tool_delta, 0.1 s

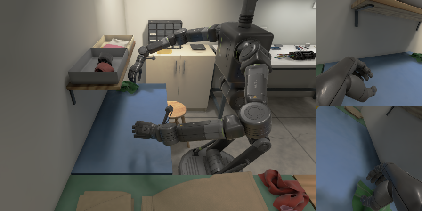R -162 651 1337, -7 99 -13, -49 -15 -86, 41, tips 15 19 124, 21 75 126, 4 75 125, -13 76 122, -28 77 109. L -70 607 734, -7 68 73, 97 20 -10, 23, tips 15 -28 124, 21 -66 125, 4 -66 125, -13 -67 121, -28 -68 109. Base. Camera 1538, 0 55 84, 100 0 0

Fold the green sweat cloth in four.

R500500500500500500501t500500500i500500500m500500500r500500500l500500500 L500500500500500500500t500500500i500500500m500500500r500501500l500500500 B500500500
